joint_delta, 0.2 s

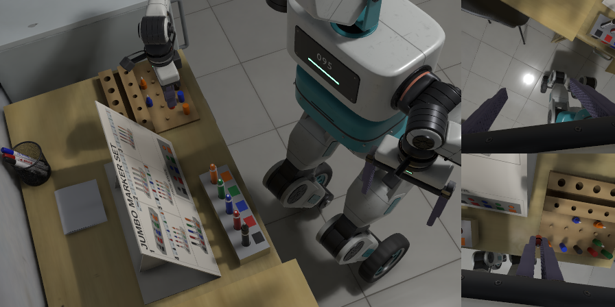R joints 103 67 -97 118 -83 93 -114, 390 -304 136, 0 -1 -100, -28 -96 1, 11. L joints 159 78 -114 128 -51 115 -105, 249 330 306, 0 0 -100, 33 -94 0, 128. Torso joints 277. Base. Camera 820 625 1398, -30 -46 -84, -79 61 -6

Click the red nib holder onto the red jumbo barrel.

R496413519488519496576489 L500501500500500500500500 B500500500
